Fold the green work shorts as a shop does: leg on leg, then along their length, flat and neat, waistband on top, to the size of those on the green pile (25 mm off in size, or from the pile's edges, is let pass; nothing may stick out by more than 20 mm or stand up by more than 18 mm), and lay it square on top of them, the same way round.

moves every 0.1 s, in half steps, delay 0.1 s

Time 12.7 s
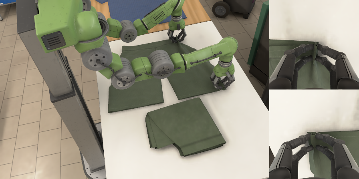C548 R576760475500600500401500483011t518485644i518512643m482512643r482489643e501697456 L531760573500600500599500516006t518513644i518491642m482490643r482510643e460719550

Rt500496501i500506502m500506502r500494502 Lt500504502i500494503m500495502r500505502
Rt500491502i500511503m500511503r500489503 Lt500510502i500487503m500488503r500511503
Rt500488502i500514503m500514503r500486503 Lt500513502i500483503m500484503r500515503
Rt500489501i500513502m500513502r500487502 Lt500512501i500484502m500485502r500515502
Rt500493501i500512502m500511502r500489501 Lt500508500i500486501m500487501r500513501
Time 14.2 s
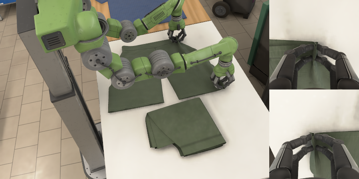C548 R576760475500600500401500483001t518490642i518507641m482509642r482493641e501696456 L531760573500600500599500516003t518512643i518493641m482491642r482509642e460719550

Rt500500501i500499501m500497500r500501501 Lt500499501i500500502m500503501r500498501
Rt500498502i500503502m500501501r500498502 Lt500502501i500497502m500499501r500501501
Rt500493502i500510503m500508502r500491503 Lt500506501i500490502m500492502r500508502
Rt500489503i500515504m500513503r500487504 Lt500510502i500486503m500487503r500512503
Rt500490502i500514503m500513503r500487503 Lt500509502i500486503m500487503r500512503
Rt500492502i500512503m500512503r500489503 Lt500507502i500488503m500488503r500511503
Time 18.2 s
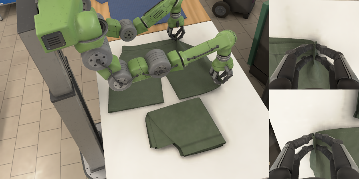C548 R573747475504600501401504483000t518493644i518509643m482510644r482493643e496694455 L529753573500600500599500516001t519509644i518492643m482492644r482509644e459716550

R471434495502500483500 L483464498501500498500
R464432496503500481500 L481460497500500496500
R458428495504500479500 L477460497501500494500
R453428492504500479500 L473460496501500494500
R449428490504500479500 L471460495502500492500
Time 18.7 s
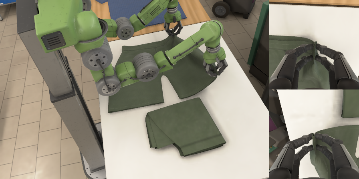C548 R565730474521598503404521484000t518493644i518509643m482510644r482493643e481696452 L524744572504600501599496516001t519509644i518492643m482492644r482509644e454712549

R444432492504500479500e444518488 L470462494501500489500
R440438490502500479500e447530489 L467466495501500489500
R437442491502500479500e447534489 L464468496500500491500
R434446489503500481500 L464470496502500492500
R429450489504500484500 L462472495502500492500
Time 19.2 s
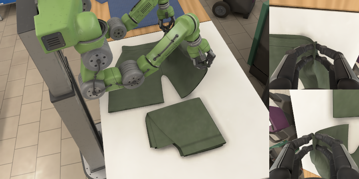C548 R550714471540592506410540485000t518493644i518508643m482509644r482493643e466702449 L517735571513599502598487516001t519509644i518492643m482492643r482509644e445710547

R428456489504500484500i500468479e453532490 L461476494501500489500e444470483
R425460489501500485500e458536490 L459478493501500489500m500533478
R423466489501500485500 L459480493501500489500
R423472489502500487500 L458482495502500492500
R426476488502500487500 L460486496502500492500r500465477
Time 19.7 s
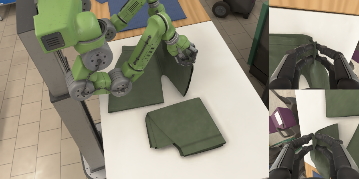C548 R532704469552585508416553486000t518493644i518508643m482509643r482493643e451708445 L507730570522598503596478516001t519509645i518492643m482492643r482509644e431708543

R428482489502500487500 L461490494502500492500
R434488489501500489500 L465492494501500494500
R445492490502500492500 L469494496501500494500
R459496493501500494500 L477496497500500496500
R473498496 L486498497
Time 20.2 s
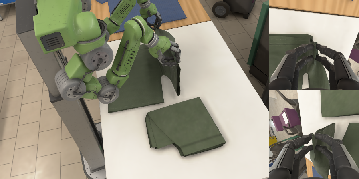C548 R517700467560579509422561486000t518493644i518508643m482509643r482492643e439712439 L499728569528596504595472516001t519509645i518492643m482492643r482509644e423711540

R486500497501502498500 L494500499
L498500499500500500500
R498500499500500500500 Lt500475485
L498498499
hold
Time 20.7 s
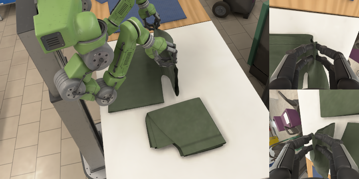C548 R515701466561579509422562487000t518493644i518508643m482509643r482492643e437713438 L498728568528596504595472516001t519509645i518492643m482492643r482509644e422711540

hold
hold
hold
hold
hold
hold
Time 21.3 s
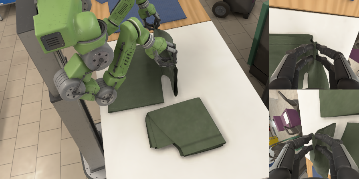C548 R515701466561579509422562487000t518493644i518508643m482509643r482492643e437713438 L498728568528596504595472516001t519509645i518492643m482492643r482509644e422711540

hold
hold
hold
R500498500
L500500500
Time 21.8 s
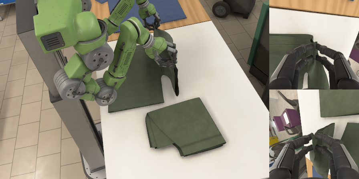C548 R515701466561579509422562487000t518493644i518508643m482509643r482492643e437713438 L498728568528596504595472516001t519509645i518492643m482492643r482509644e422711540

R502498501 L502500501 B498500500
R504498502 L504498502 B497500500
R504498500 L504498502 B496500500
R504498500 L505498503 B495501500
R508500502 L508500502 B494501499
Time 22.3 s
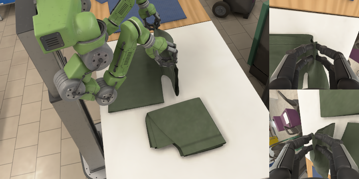C548 R516701466561579509422561487000t518493644i518508643m482509643r482492643e437713439 L498728568528596504595472516001t519509645i518492643m482492643r482509644e422711540

R512498504 L510498503 B493501499
R512498504 L512498504 B493500499
R514498503 L513498504 B492501500
R516498504 L516498504 B491501500
R518498504 L518498504 B489501500
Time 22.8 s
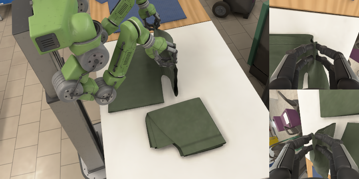C548 R516701466561579509422561487000t518493644i518508643m482509643r482492643e436713440 L498728568528596504595472516001t519509645i518492643m482492643r482509644e422710540

R517498506 L517498506 B489501499
R520498505 L517498506 B488501499
R521498506501498498500 L519498507 B487501499
R523498507 L523498507501498498500 B486501499
R524498505 L523498507 B486501499
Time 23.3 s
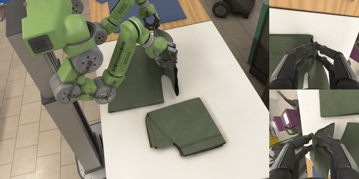C548 R515701467561579509422562487000t518493644i518508643m482509643r482492643e435713441 L498728568528596504595472515001t519509645i518492643m482492643r482509644e420710541

R526498506 L523498507 B486501499
R528500507500500500500 L525498508 B485502499
R527500509 L527498509 B484502499
R529498510 L527498509 B484502499
R529496510 L527498509 B483501499
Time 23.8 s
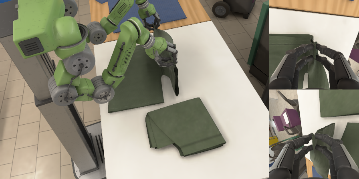C548 R515701467561579509422561487000t518493644i518508643m482509643r482492643e434712442 L498728569528596504595472516001t519509645i518492643m482492643r482509644e419709541

R530496506 L530498508 B483501499
R530498506 L531498509 B482501499
R532498507501498498500 L530496508 B482502499
R533500509 L530498508 B482502499
R531498510 L529498509501498498500 B482502499
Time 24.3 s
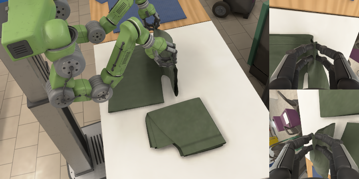C548 R515701466561579509422561487000t518493644i518508643m482509643r482492643e432711442 L497728568528596504595472515001t519509645i518492643m482492643r482509644e418708542

R531498510 L531498510 B482502499
R533498509 L531498508 B482502499
R533496509 L531498508 B482501499
R531498508 L531498510 B481501499
R532498507 L531498510 B481502499
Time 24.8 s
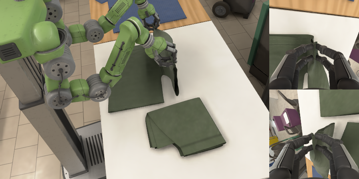C548 R515701467561579509422562487000t518493644i518508643m482509643r482492643e430710443 L497728569528596504595471516001t519509645i518492643m482492643r482509644e416706542

R532498507500498500500 L530496508 B482502499
R531496510 L529496509 B483502499
R531498510 L531498510500498500500 B483501499
R531498508 L531500510 B482501499
R530498507 L527498508 B483501499
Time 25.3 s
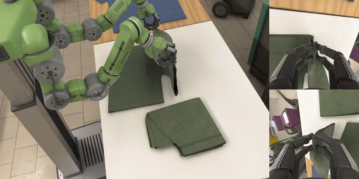C548 R515701467560579509422561486000t518493644i518508643m482509643r482492643e428708443 L497728569528596504595472516001t519509645i518492643m482492643r482509644e415703542

R528496507 L525496508 B483502499
R525496507 L525496507 B484502499
R527498508 L527498508 B484502499
R525498507 L525498507 B485501499
R525498507501498498500 L523498507 B486501499
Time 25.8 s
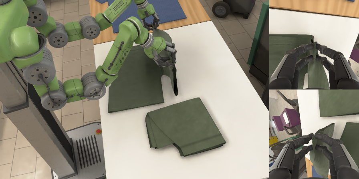C548 R514701467560579509422561487000t518493644i518508643m482509643r482492643e426706443 L497728569528596504595472516001t519509645i518492643m482492643r482509644e413700542

R524498505 L522498506 B487501499
R522498504 L520496505 B487501499
R520498505 L519498507 B488501499
R518498504 L517498506501498498500 B489501500
R517498506 L515496505 B490501500
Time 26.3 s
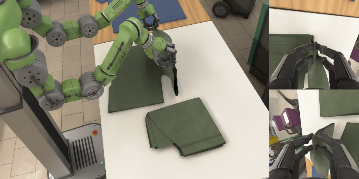C548 R514701466561579509422562486000t518493644i518508643m482509643r482492643e424705442 L496728569528596504595472515001t519509645i518492643m482492643r482509644e411697542

R515498505 L515498505 B490501500
R514496504 L514500504 B491501499
R513498501 L512498503 B492501499
R510496502 L508496502 B493501499
R508500502 L508496502 B494501500
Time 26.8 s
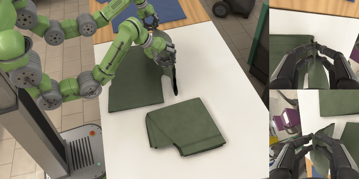C548 R514701467561579509422562486000t518493644i518508643m482509643r482492643e422704442 L496728569528596505594471516001t519509645i518492643m482492643r482509644e409695542

R506500501 L505498503 B495500500
R506498501 L505498503 B496500500
L504498502
R500498500 B498501500
R500498500
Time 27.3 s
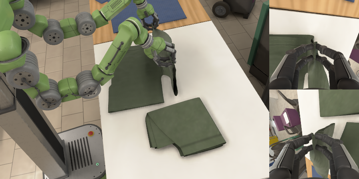C548 R514701467561579509422562487000t518493644i518508643m482509643r482492643e422703442 L496728569528596505594471516001t519509645i518492643m482492643r482509644e409694542

hold
hold
L498498499
hold
hold
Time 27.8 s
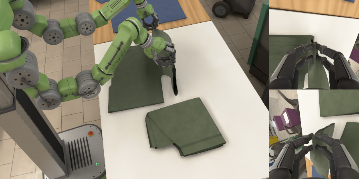C548 R514701467561579509422562486000t518493644i518508643m482509643r482492643e422703442 L496728569528596505594471516001t519509645i518492643m482492643r482509644e409694542

hold
hold
hold
R475498493502500496500 L488496497499500497500
R449496487 L481496493500500496500
R432498486 L468496492
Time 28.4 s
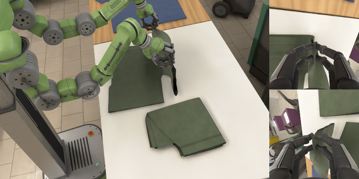C548 R510701466562578510423563487000t518493644i518508643m482509643r482492643e418706441 L495728568530595504594470516001t519509645i518492643m482492643r482509644e407696542

R429500487498502504500 L463498494
R426506488498502508500 L459502494
R425512490499500511500 L459506494500500500500
R425518490499500513500 L459508494
R425524490497500512500 L459512494
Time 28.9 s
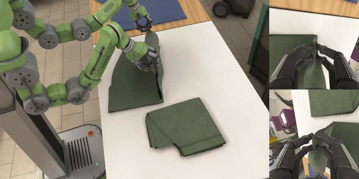C548 R491703463558581509420559487000t518493644i518508643m482509643r482492643e406709438 L485729567531595505594469516001t519509645i518492643m482492643r482509644e399702540

R426528488498500510500 L460514495
R426532488499500511500 L461516493
R428536489499500513500 L463518494
R432542490499500513500 L463520494
R436548490498500510500 L465524495
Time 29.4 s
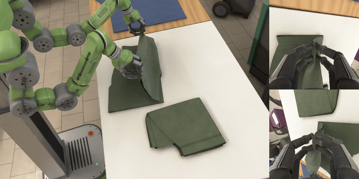C548 R473712460551586508415551486000t518493644i518508643m482509644r482492643e392713434 L475734565531595505594469516001t519509645i518492643m482492643r482509644e391708538

R441552490498500510500 L468526494
R445554490498500510500 L469528495
R449552492499500511500 L473528496
R455552492499500511500 L477526498
R463550494498500508500 L479526497
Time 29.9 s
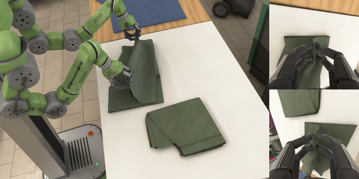C548 R460725458544590507411544486000t518493644i518508643m482509644r482492643e379719428 L468741564531595505594469516001t519509645i518492643m482492643r482509644e384714536

R469548495498498508500 L482524496
R471546495498500508500 L484522497
R476542495499500506500 L487522499
R479538497500500504500 L489520499
R484534497500500504500 L490516498
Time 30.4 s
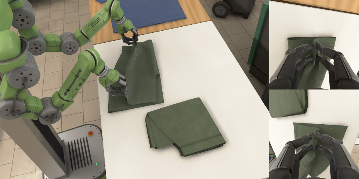C548 R453737457539592506409539485000t518493644i518508643m482509644r482492643e373723425 L465747564530595505594469516001t519509645i518492643m482492643r482509644e380717534

R486528498500500504500 L492514498
R491516496
hold
L498498499
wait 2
R522474504501500494500 L508484502
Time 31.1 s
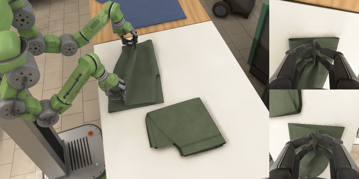C548 R452741457537593506409538485000t518493644i518508643m482509644r482492643e371725424 L464749564530595505594469516001t519509645i518492643m482492643r482509644e379719534

R545448508501500487500 L519470502
R559432510502500486500 L525460503
R560432508502500486500 L525464503
R562432509502500486500 L525466503
R560432508501500483500 L525466503
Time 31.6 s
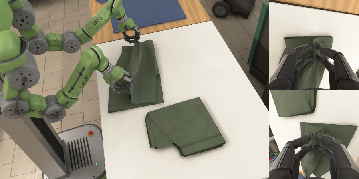C548 R464728459546588507413547486000t518493644i518508643m482509644r482492643e383721430 L469742564530595505594469516001t519509645i518492643m482492643r482509644e385713536

R562432509501500483500 L527466504
R562430509503500484500 L527468504
R560436508502500486500 L527472504
R558442507501500487500 L527474504
R558446507502500490500 L530474503
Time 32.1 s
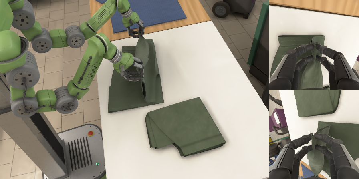C548 R481711462557582508419557486000t518493644i518508643m482509644r482492643e398715436 L477735565530595505594470516001t519509645i518492643m482492643r482509644e393707538

R556446508502500490500 L528474502
R548454505 L525476503
R542464504 L521482503501500498500
R538468504 L519486502
R535472505 L516486503
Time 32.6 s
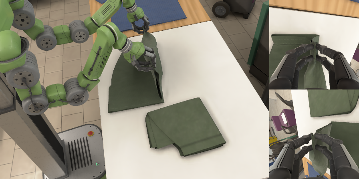C548 R495700464560579509422561487000t518493644i518508643m482509644r482492643e410707440 L484730566530595505594469516001t519509645i518492643m482492643r482509644e399702540

R521480503 L510490502
hold
R496498498501500498500
R496498498
hold
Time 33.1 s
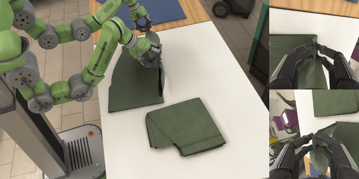C548 R499697464561579509422561487000t518493644i518508643m482509644r482492643e413705441 L486728567531595505594469516001t519509645i518492643m482492643r482509644e400701540

hold
hold
hold
hold
hold
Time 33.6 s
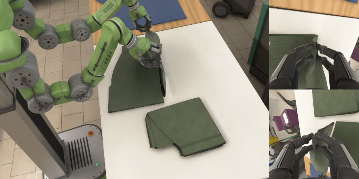C548 R499697464561579509422561487000t518493644i518508643m482509644r482492643e413705441 L486728567531595505594469516001t519509645i518492643m482492643r482509644e400701540

hold
hold
L498498499
hold
hold
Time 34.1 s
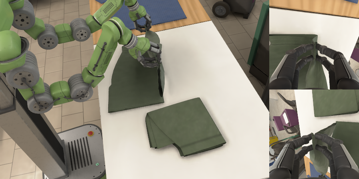C548 R499697464561579509422562487000t518493644i518508643m482509644r482492643e413706441 L486728567531595505594469516001t519509645i518492643m482492643r482509644e400701540

hold
hold
hold
hold
hold
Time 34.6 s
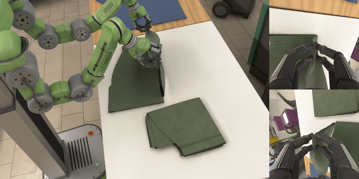C548 R499697464561579509422562487000t518493644i518508643m482509644r482492643e413706441 L486728567531595505594469516001t519509645i518492643m482492643r482509644e400701540

hold
hold
R495506497 L496502500
R491516496499500502500 L494506499
R488520497 L492508498
R487520499501500503500 L490506498
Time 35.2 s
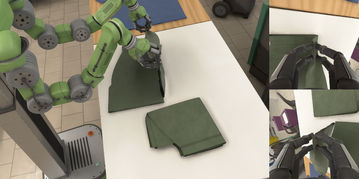C548 R498700464560579509422561487000t518493644i518508643m482509644r482492643e411707440 L485729567531595505594469516001t519509645i518492643m482492643r482509644e400702540

R484524497501500503500 L486508498
R480530495500500504500 L484514497
R476532495500500504500 L482518496
R473534496499500506500 L479516497
R467538496499500506500 L478518496
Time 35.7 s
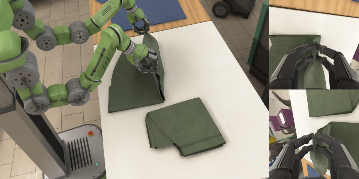C548 R494707463558581509420558487000t518493644i518508643m482509644r482492643e406712438 L482733566531595505594469516001t519509645i518492643m482492643r482509644e396705539

R461542493499500506500 L476520495
R457544493498500508500 L474520495
R457544493498500508500 L471518495
R457542493498500508500 L474520495
R457542493498500510500 L478520496
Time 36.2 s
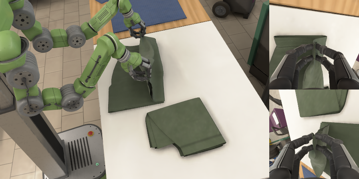C548 R484718462553585508416553486000t518493644i518508643m482509644r482492643e397717435 L476738565531595505594469516001t519509645i518492643m482492643r482509644e390711537

R457542493498500510500 L479518497
R457542493499500511500 L479518497
R457542493499500511500 L478518496
R457542493499500511500 L479516497
R455542492498500510500 L479516497
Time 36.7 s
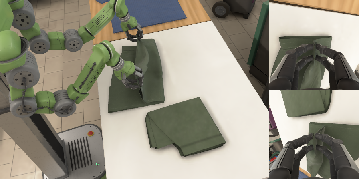C548 R473729461545589507412546486000t518493644i518508643m482509644r482492643e388721432 L471743564531595505594469516001t519509645i518492643m482492643r482509644e385715536

R455542492498500510500 L479516497
R457542493498500510500 L479516497
R460540492499500511500 L481514498
R474526495 L487508499
R488510497 L495502497
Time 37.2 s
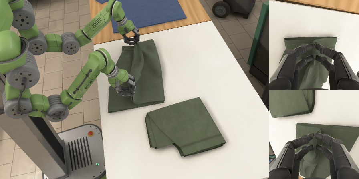C548 R462740459537593506409538485000t518493644i518508643m482509644r482493643e380724428 L466747564531595505594469516001t519509645i518492643m482492643r482509644e381718534

hold
hold
hold
hold
hold
hold
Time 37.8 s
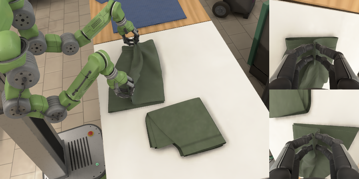C548 R462740459537593506408538485000t518493644i518508643m482509644r482493643e380724428 L466748564531595505594469516001t519509645i518492643m482492643r482509644e381718534

R486512498498500504500 L494504499
R473526496499500506500 L489510499499500502500
R465534495499500506500 L486514498
R465534495499500506500 L486514498499500502500
R468534494498500508500 L486514498500500504500
R469532495498500510500 L487512499500500504500
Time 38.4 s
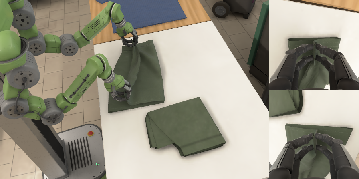C548 R455748458532594505407533485000t518493644i518508643m482509644r482493643e373726426 L464751563529596504594470516001t519509645i518492643m482492643r482509644e379719534

R471530495499500511500 L490510498500500504500
R471530495499500511500i500468480m500467479r500532480 L490510498500500504500m500532479
R479518497t500522487i500469481m500468480r500531480 L492506498t500476486i500532480r500466478
R487506499i500470481r500530481 L492502498499500502500i500531480m500531480r500467479
R492500498t500515492i500477488m500476487r500522488 L492500498t500482491i500524487m500524487r500474486
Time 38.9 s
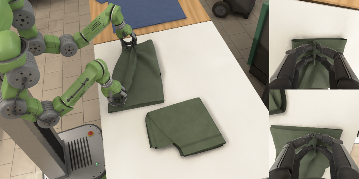C548 R449754457526597504405526485000t518493644i518508643m482509644r482493643e370727424 L462753563526597504595474516001t519509645i518492643m482492643r482509644e378719534

R493500497t500502499i500494498m500493497r500505498 L492500498t500496498i500506498m500506498r500492497
R493498497t500492502i500507503m500506502r500492503 L494498499t500506502i500493503m500493503r500506502
R493498497t500491502i500509503m500507502r500490503 L494496499t500507502i500491503m500491503r500508502
R492498498t501488502i500513503m500512503r500487503 L492498498t499510502i500487503m500487503r500512502
Rt501494501i500506501m500506501r500493501 L492498498t499504500i500493501m500494501r500506501
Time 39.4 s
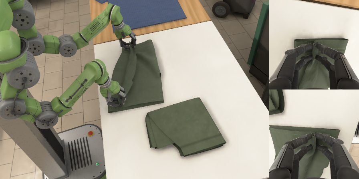C548 R447754457526597504405526485014t518485646i518515646m482514646r482485646e369727423 L460753563525597504595474516014t519516647i518486646m482486646r482515646e377720533

R494498499t500494500i500506500m500506500r500494500 L494498499t500505500i500493500m500494500r500506500
R494500499t500498500i500503500m500503500r500497500 L494498499t500501500i500498500m500498500r500502500
R492500498t500495500i500506500m500506500r500495500 L493500497t500506500i500495500m500494500r500505500
R492500498t500498500i500503500m500503500r500497500 L493500497t500502500i500498500m500498500r500502500
R492498498t500495500i500506500m500506500r500494500 L493498497t500506500i500494500m500494500r500506500
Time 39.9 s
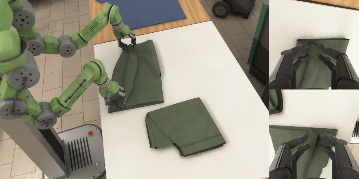C548 R446754457526597504405526485031t519476647i518523647m482523647r482477647e368727423 L459754563526597504595474516030t518523647i518477647m482477647r482523647e376720533

R494498499t500496500 L494498499r500505500
hold
R496500498
hold
hold
